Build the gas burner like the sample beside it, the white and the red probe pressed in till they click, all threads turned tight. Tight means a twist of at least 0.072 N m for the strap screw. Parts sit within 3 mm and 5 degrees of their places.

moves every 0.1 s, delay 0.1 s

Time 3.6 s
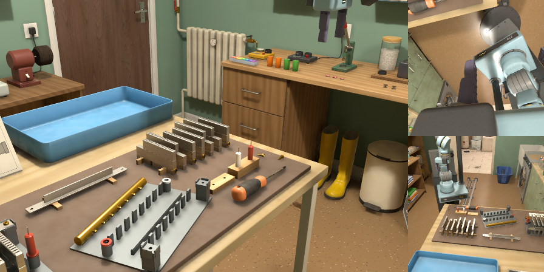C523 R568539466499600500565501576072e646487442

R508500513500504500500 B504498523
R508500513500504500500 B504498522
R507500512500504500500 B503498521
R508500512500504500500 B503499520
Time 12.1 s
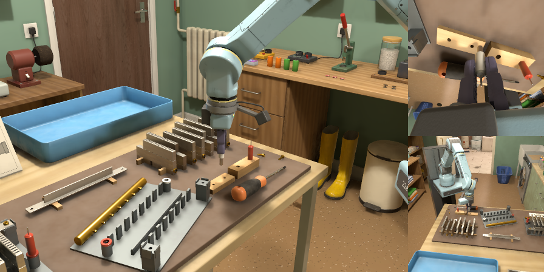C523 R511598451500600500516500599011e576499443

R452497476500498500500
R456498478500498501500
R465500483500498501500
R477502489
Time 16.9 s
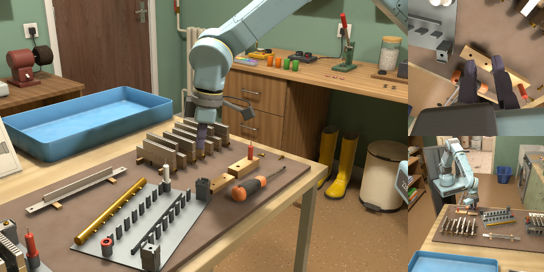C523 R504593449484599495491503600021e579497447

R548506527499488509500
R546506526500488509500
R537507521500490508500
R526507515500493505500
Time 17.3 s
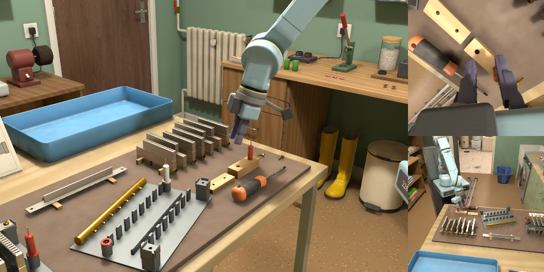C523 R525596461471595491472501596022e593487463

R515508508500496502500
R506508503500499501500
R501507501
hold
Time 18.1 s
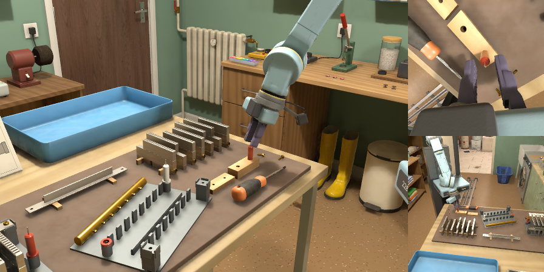C523 R532600466467594489466499594022e597487471

R499518503
R500506501
R500501500
hold
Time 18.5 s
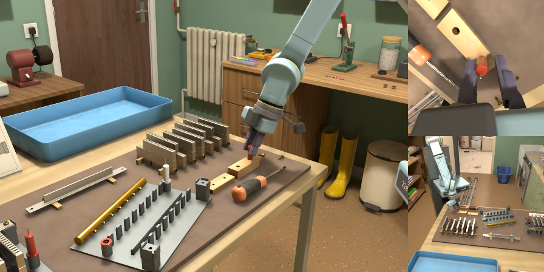C523 R532607467467594489466499594022e594491474

hold
R500500500501500500478
R500500500
R500500499500500500500
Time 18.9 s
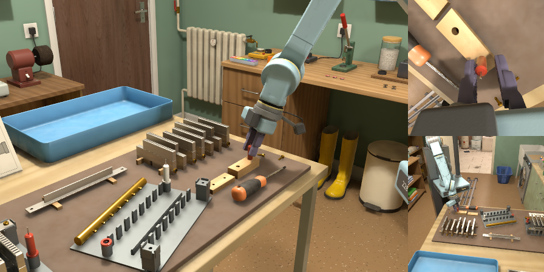C523 R532607467467594489466499594022e593491473

hold
R500500500
hold
hold
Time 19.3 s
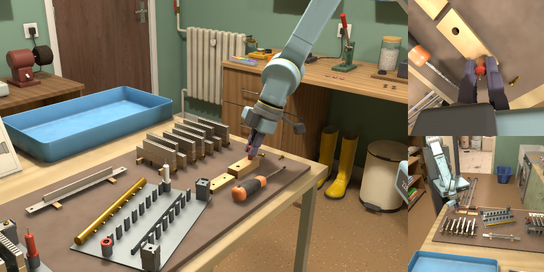C523 R532607467467594489466499594011e593491473

hold
R500493500
R500484500
R499474498
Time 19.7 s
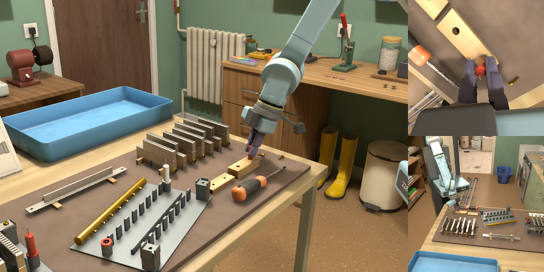C523 R532606467467594489466499594011e594491473

R495467495
R487472486500498500500
R478481474500496500500
R469492464500496500500
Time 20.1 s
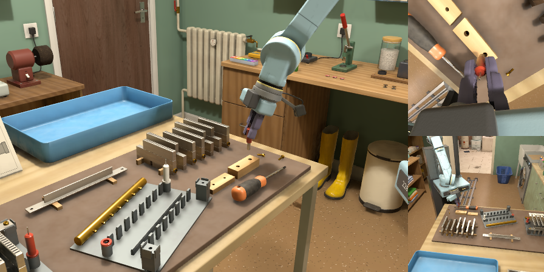C523 R529593464467594489465499594011e599485468

R464498458500495500500
R461501455500495500500
R461501455500495500500
R462500455500494500500
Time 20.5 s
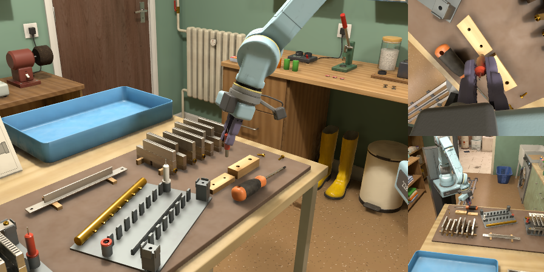C523 R514591446468594486458499591011e590488457

R462500456500495500500
R462500455500495500500
R462501454500495500500
R461500454500495501500
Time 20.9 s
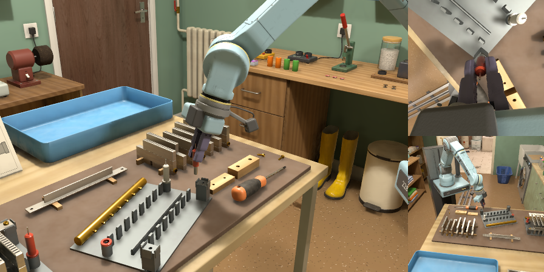C523 R498591426470594484451499587011e578497446

R461500456500495501500
R462500456500495501500
R464501457500495500500
R469501463500495500500
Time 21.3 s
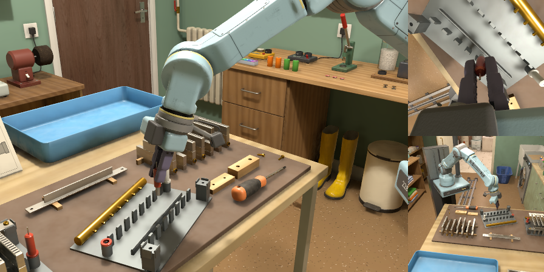C523 R481591405471594482444499583011e567511433

R472501468499496501500
R474500472499497501500
R478504475500497501500
R482509479500498501500
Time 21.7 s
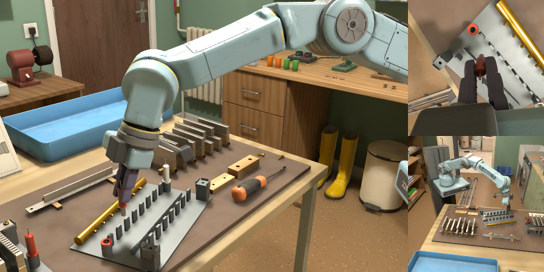C523 R468592390473594479439499579011e559528423

R489513488
R495516496
R499511500
R500504500500499500500
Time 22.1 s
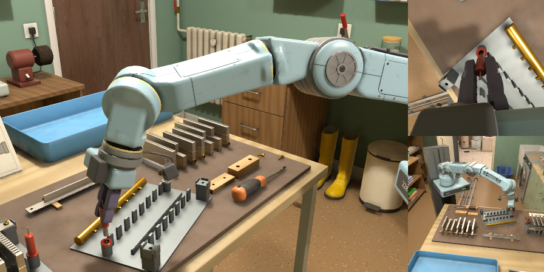C523 R463597384472594479438499578011e556543417

hold
R500500500500500500500
R500500500
R500500500
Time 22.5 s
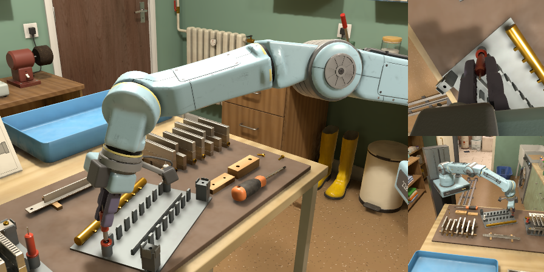C523 R463598384472594479437499578011e556543417

R500501500
R500503500
R500507500
R500511499
R500513499
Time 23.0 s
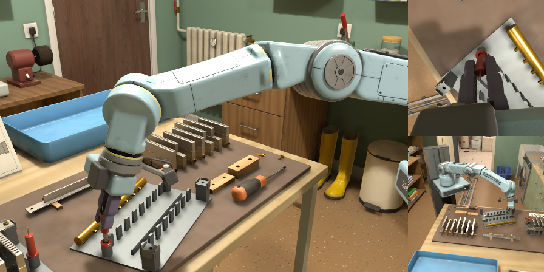C523 R463600384472594479437499578011e555544417

R500514500
R499513500
R500512500
R499513499
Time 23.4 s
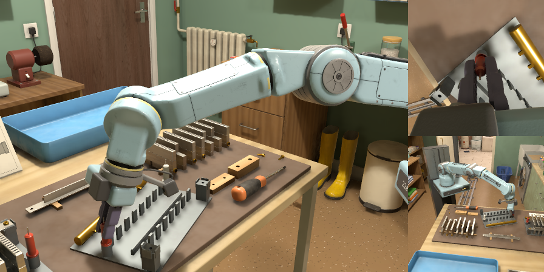C523 R463604384472594478437499578011e555546417

hold
hold
R500509499
R500505500
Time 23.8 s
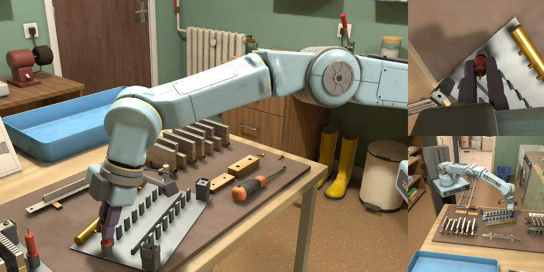C523 R463604384472594479437499578011e555546417

R500502500
R500498500
hold
hold
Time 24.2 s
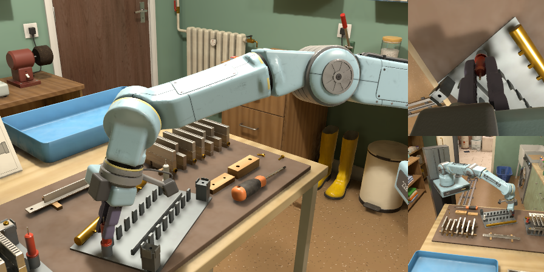C523 R463604384473594479437499578011e555545417

hold
R500499500500500500510
R500500500500500500507
hold
hold
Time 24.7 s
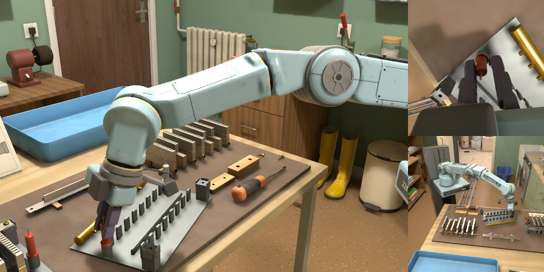C523 R463604384472594479437499578018e555546417

R500500501
R501498500
R501495499
R501483499
R501473501500501500500
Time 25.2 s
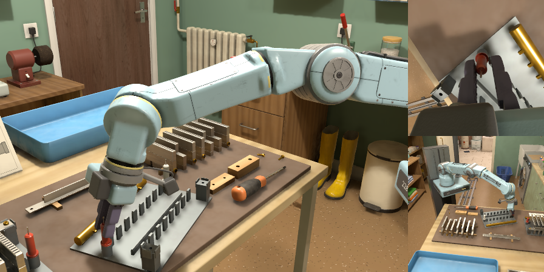C523 R464603384473594479437499578018e555545417

R502472510500504499500
R504479521499509497500
R506488537499516494500
R509496550499521493500
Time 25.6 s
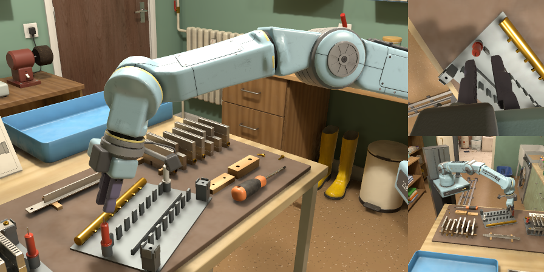C523 R464592388473594480443501582018e557537419

R510501556499524493500
R511502559500526493500
R512503560501527493500
R512503559501526493503
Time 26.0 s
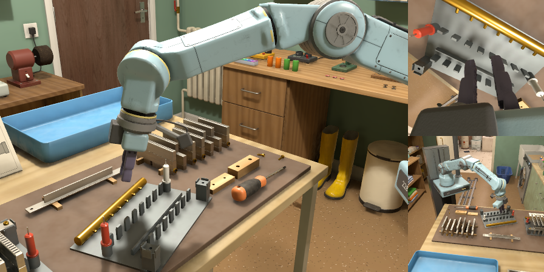C523 R468592413477597488476507597018e559527430

R511503560501527494500
R511503560501527495500
R511502559501526496500
R511502558502526496500
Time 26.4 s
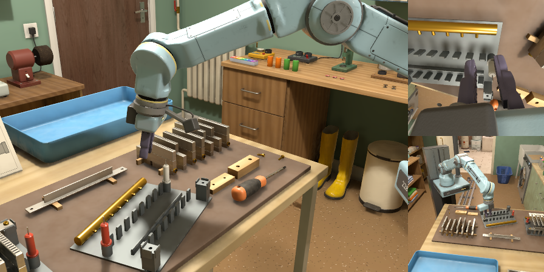C523 R473593439483598497518506598021e561522439

R511503558503526496500
R510504555502525497500
R508505543502520499500
R506506529502513499500
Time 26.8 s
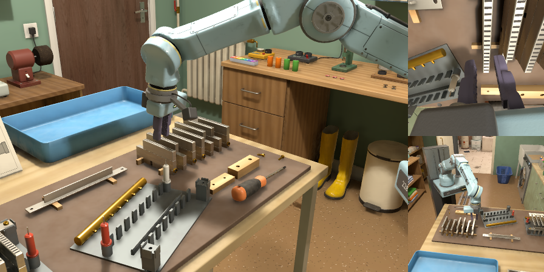C523 R478594464488599505554502584021e561523447

R503506515501507499500
R501507506
R500505501
hold
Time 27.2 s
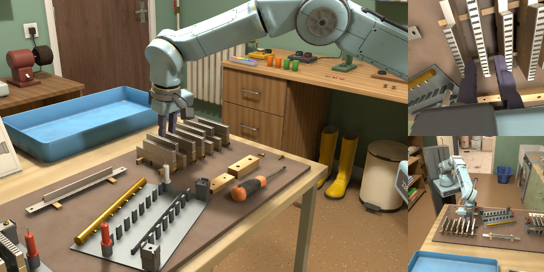C523 R479597473490599508565500576021e560524449

hold
R501513500
R502523501
R502519502
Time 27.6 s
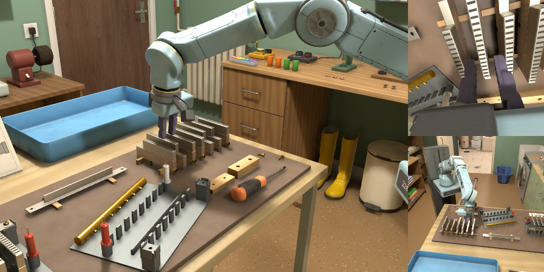C523 R479600473490599508564500576021e560525449

R501506501
R500501500
hold
hold
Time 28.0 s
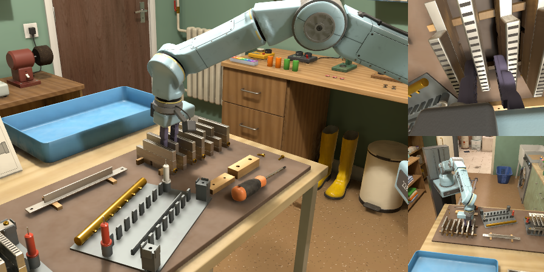C523 R480605473490599508564500576021e559527450

R500500500500500500479
hold
R500500500
hold
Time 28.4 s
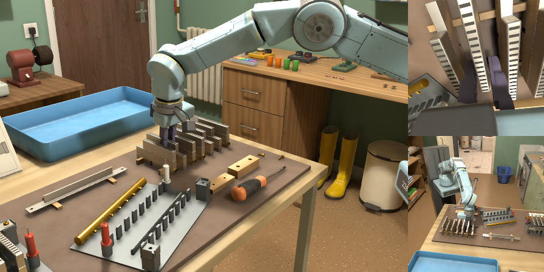C523 R480605473490599508565500576012e559527450

hold
hold
hold
hold
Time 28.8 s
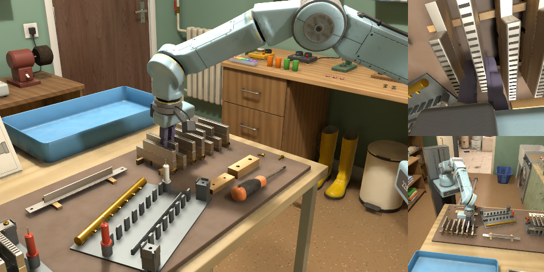C523 R480605473490599508565500576011e559527450

R500492500
R500483500
R500470500
R500460499
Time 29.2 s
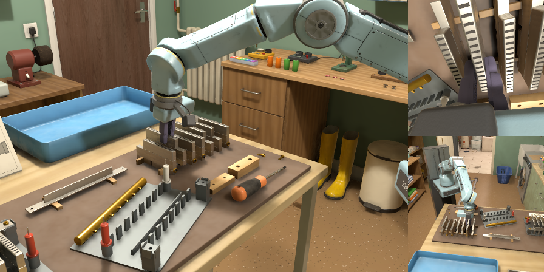C523 R480600473490599508565500576011e560525450

R500459494500499500500
R499465487500498500500
R497475476500497500500
R496484464500496500500
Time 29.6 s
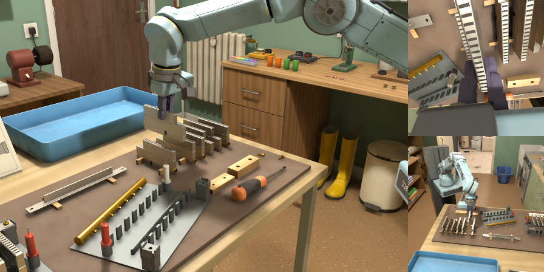C523 R480583469490599508563500578011e563519448

R495494451500495500500
R495500444500494500500
R495503442500493500500
R495504442500493500500
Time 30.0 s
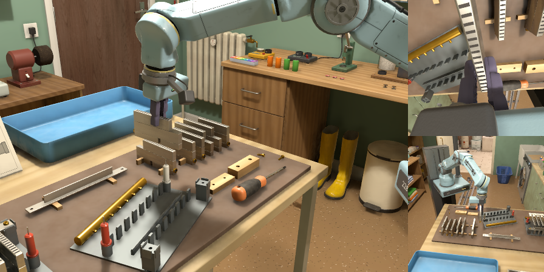C523 R478581447489599507556500583011e563517438

R495504442500493500500
R495503440500493500500
R495503440500494500500
R494503443500494500500
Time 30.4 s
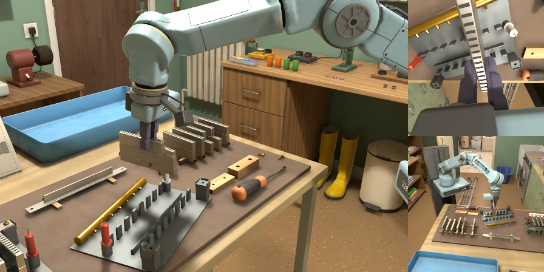C523 R476583421489599506547500588011e562521425

R494504442500493500500
R495505443500493500500
R496509454500495500500
R497514466499496501500
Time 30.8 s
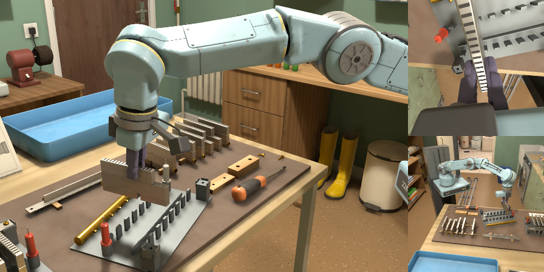C523 R474584396488599505539500592011e560533412

R498521480
R499522492500499500500
R500519499
R500512500
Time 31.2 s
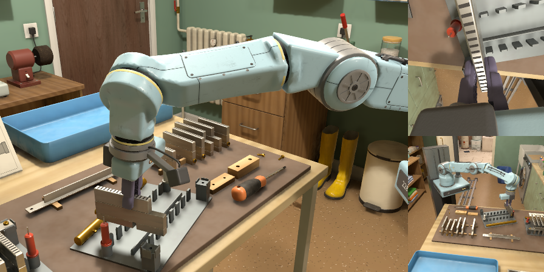C523 R473593388488599504536500593011e558543408

hold
R500502500
hold
hold
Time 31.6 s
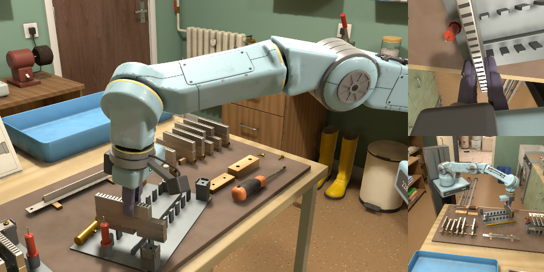C523 R473596388488599504536500593011e558543408

R500501501
R500504501
R500509500
R500513500
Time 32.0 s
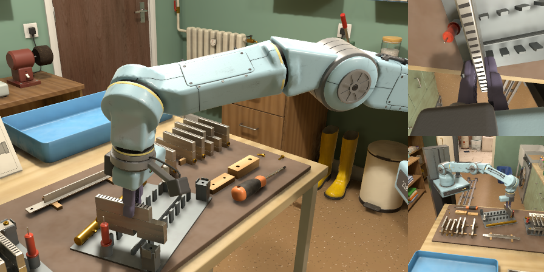C523 R473597389488599504536500593011e558543408

R500515500
R500514500
R500509500
R500504500
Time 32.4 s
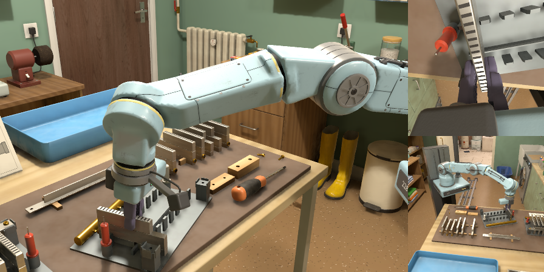C523 R473603389488599504536500593011e558544407

R500501500
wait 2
R500501500500500500510
R500501500500500500506
hold
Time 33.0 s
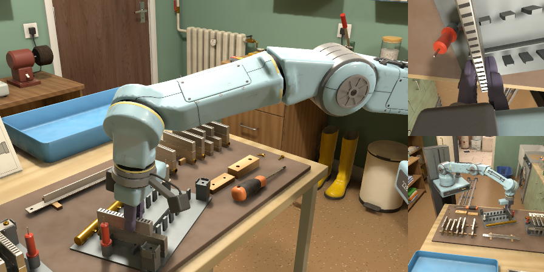C523 R473604389488599504536500593014e558545407

hold
hold
R499498499
R499492499
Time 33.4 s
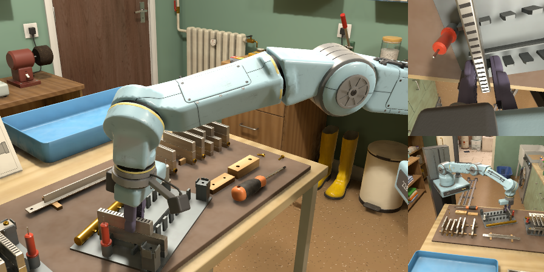C523 R473604389488599504536500593017e558545407

R500483500
R502478508500501500500
R505481521500502500500
R509488536500503500500
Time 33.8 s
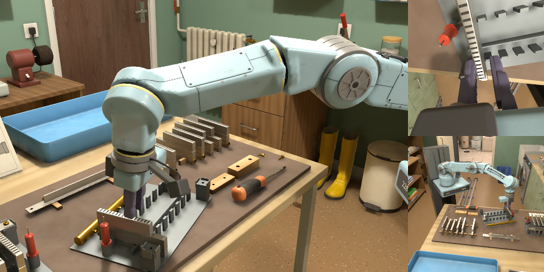C523 R474597391488599504537500593017e558542408

R512494548500504500500
R514497554500505500500
R515498560500505500500
R516498561500505500500
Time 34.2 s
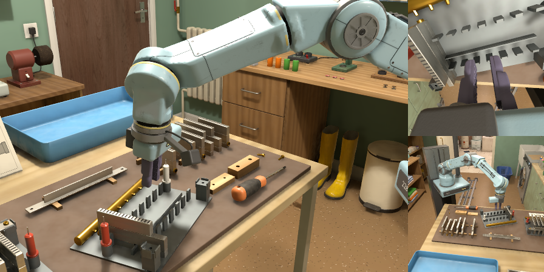C523 R479594413488599505543500590017e562524417

R516499562500506499500
R516499563500506499500
R516499562500505500500
R516498562501505500504
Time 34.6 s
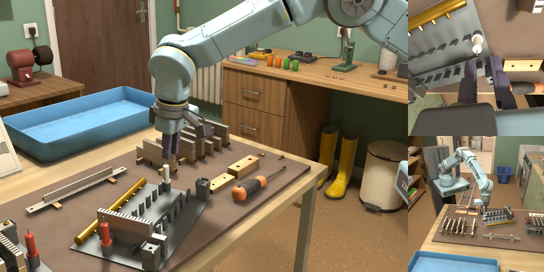C523 R486594440489599506550501587017e566513431

R515498561501505500500
R515499560500505500500
R515499562500506500500
R515499563500506500500
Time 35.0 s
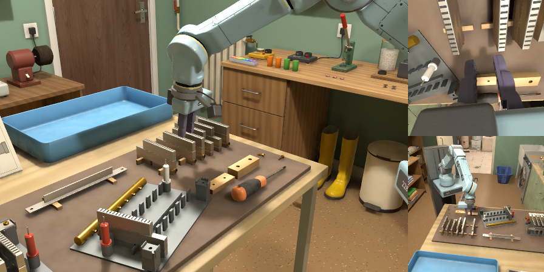C523 R492593468489599507557500582021e569508445

R515499560500505500500e506500535
R514500556500505500500e506502533
R511503545500504500500
R507508529
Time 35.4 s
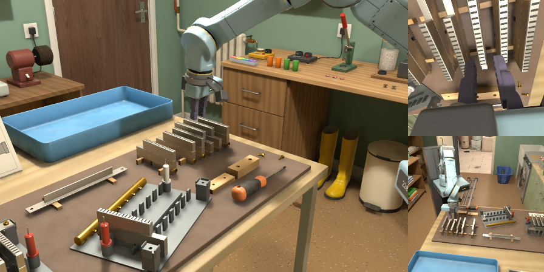C523 R498593494490599508563500578021e571508460

R504512514501501500500
R502511505501501500500
R500506500
R500502500
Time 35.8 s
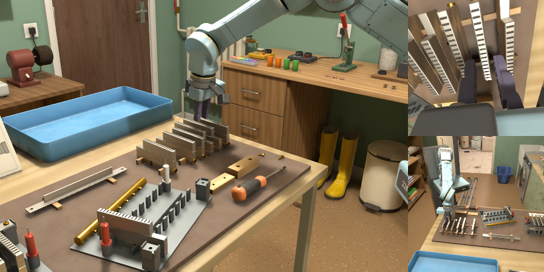C523 R500597499490599509564500577021e571511464

hold
hold
R500506500
R501512501
R502516502
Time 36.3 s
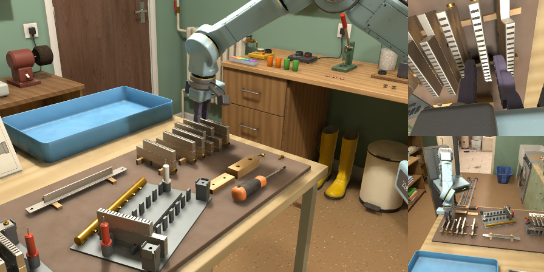C523 R500598499490599509564500577021e571511464

R502514502
R501509501
R500505500
hold
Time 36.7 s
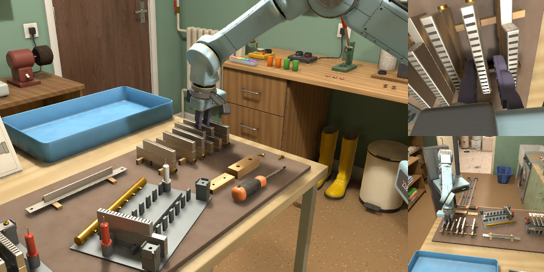C523 R500604500490599509564500576021e569514465

hold
R500499500500500500479
hold
R500500500
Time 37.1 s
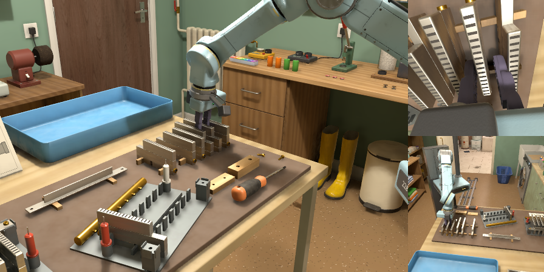C523 R500605500490599509564500576021e569514465

hold
hold
hold
hold
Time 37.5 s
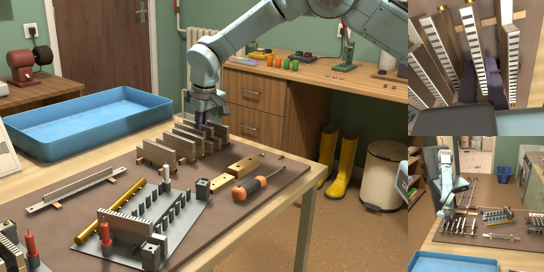C523 R500605500490599509564500576011e569514465

hold
R500492500
R500482500
R500468500
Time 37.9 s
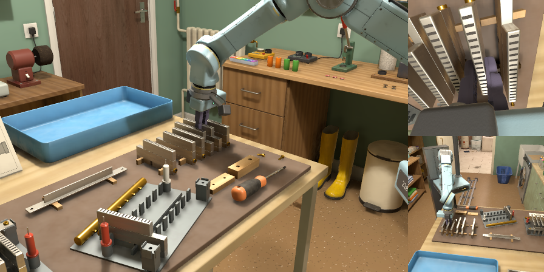C523 R500603500490599509564500576011e570513465

R499457499
R498458492500499499500
R496465484500498499500
R491476470499497500500
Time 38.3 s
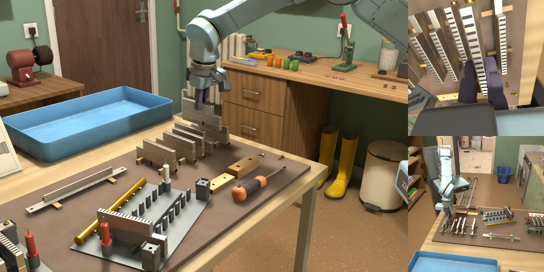C523 R500587499490599509564499577011e574507463

R488487457500496500500
R485496447500495500500
R485501442500495500500
R485503441500495500500
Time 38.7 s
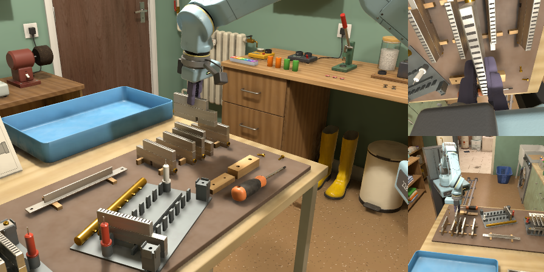C523 R495580481490599508559500581011e574503453

R484503439500494500500
R484503441500494500500
R484503441499495500500
R483504439499495500500
